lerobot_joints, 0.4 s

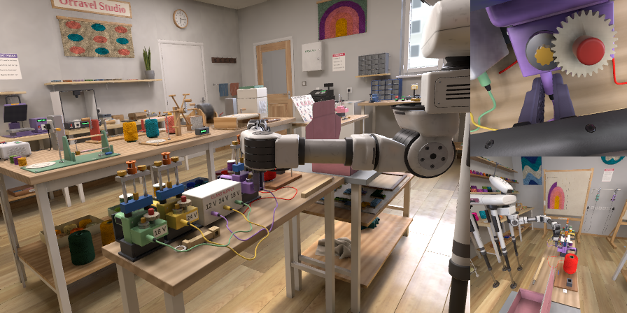R joints -22 92 89 93 -90 -90 -57, 748 -229 77, 4 -1 -100, -24 -97 0, 12. Torso joints 535. Camera 289 826 445, 45 -87 -21, -89 -45 -7
{"j1.pos": -21.9, "j2.pos": 92.2, "j3.pos": 88.6, "j4.pos": 92.6, "j5.pos": -90.1, "j6.pos": -89.8, "j7.pos": -56.6, "grip.pos": 11, "t1.pos": 535.0}

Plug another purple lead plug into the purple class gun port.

{"j1.pos": -21.4, "j2.pos": 92.0, "j3.pos": 88.7, "j4.pos": 91.3, "j5.pos": -89.3, "j6.pos": -89.2, "j7.pos": -55.7, "grip.pos": 0, "t1.pos": 535.0}
